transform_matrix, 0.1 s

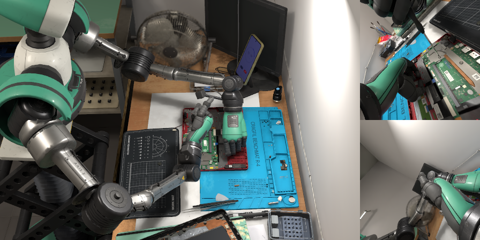R 438 5 220, -39 84 37, 92 36 16, 0, tips 54 100 77, 23 46 56, 5 45 53, -12 42 46, -29 41 44. L 555 -10 10, 0 1 -100, 6 100 1, 1, tips 18 -35 106, 18 -59 108, 7 -43 74, -10 -40 65, -21 -39 59. Base. Camera 439 -1183 1246, -2 73 -68, 100 -3 -6
right matrix: -0.003 0.921 -0.391 0.438 -0.403 0.357 0.843 0.005 0.915 0.159 0.370 0.220; gripper: 0.000; thumb: 0.054 0.100 0.077; index: 0.023 0.046 0.056; middle: 0.005 0.045 0.053; ring: -0.012 0.042 0.046; little: -0.029 0.041 0.044
left matrix: -0.998 0.058 -0.004 0.555 0.058 0.998 0.013 -0.010 0.004 0.013 -1.000 0.010; gripper: 0.001; thumb: 0.018 -0.035 0.106; index: 0.018 -0.059 0.108; middle: 0.007 -0.043 0.074; ring: -0.010 -0.040 0.065; little: -0.021 -0.039 0.059
base: 0.000 0.000 0.000

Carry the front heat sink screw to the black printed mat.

right matrix: 0.079 0.841 -0.534 0.433 -0.397 0.519 0.757 -0.001 0.914 0.152 0.375 0.218; thumb: 0.055 0.100 0.077; index: 0.023 0.048 0.055; middle: 0.005 0.047 0.052; ring: -0.013 0.043 0.045; little: -0.029 0.042 0.044
left matrix: -0.998 0.058 -0.008 0.555 0.057 0.998 0.020 -0.009 0.009 0.020 -1.000 0.004; gripper: 0.003; index: 0.017 -0.063 0.111; middle: 0.006 -0.044 0.075; ring: -0.010 -0.040 0.066; little: -0.021 -0.038 0.059
